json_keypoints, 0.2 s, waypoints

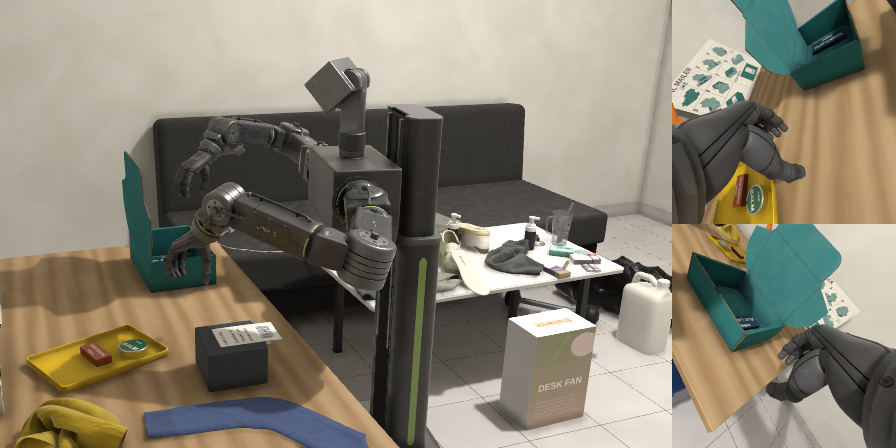R 416 -260 913, 13 11 -99, 80 57 17, 35, tips 12 15 104, 18 63 105, 3 63 106, -11 64 102, -23 66 92. L 462 283 892, 0 0 -100, -70 72 0, 52, tips 12 -7 105, 17 -71 105, 3 -71 105, -10 -72 102, -23 -74 92. Base. Camera 572 1802 1499, -25 -92 -31, -97 25 3
{"right": {"points": [400.3, -272.4, 1030.8, 394.0, -275.4, 907.8, 438.6, -243.9, 917.3], "thumb": [12.5, 15.3, 104.2], "index": [17.7, 63.5, 105.5], "middle": [3.3, 63.3, 105.5], "ring": [-10.8, 64.3, 102.1], "little": [-23.0, 65.9, 91.7]}, "left": {"points": [462.5, 283.1, 1012.0, 437.3, 308.3, 891.9, 487.6, 256.7, 892.1], "thumb": [12.5, -6.6, 104.9], "index": [17.4, -71.2, 105.3], "middle": [3.2, -71.4, 104.9], "ring": [-10.2, -72.2, 102.0], "little": [-22.6, -73.9, 91.6]}, "base": [0.0, 0.0, 0.000]}

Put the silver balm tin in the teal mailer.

{"right": {"points": [400.8, -272.4, 1030.5, 394.4, -275.7, 907.6, 439.2, -243.9, 917.0], "thumb": [12.4, 15.1, 105.0], "index": [17.7, 64.1, 105.4], "middle": [3.3, 63.1, 105.4], "ring": [-10.7, 64.5, 102.2], "little": [-23.4, 66.1, 91.6]}, "left": {"points": [506.7, 330.8, 1002.7, 479.2, 355.0, 882.9, 533.9, 307.9, 882.5], "thumb": [12.5, -6.7, 104.9], "index": [17.4, -71.4, 105.3], "middle": [3.2, -71.3, 105.0], "ring": [-10.2, -72.4, 102.0], "little": [-22.6, -73.4, 91.6]}, "base": [0.0, -0.1, 0.000]}
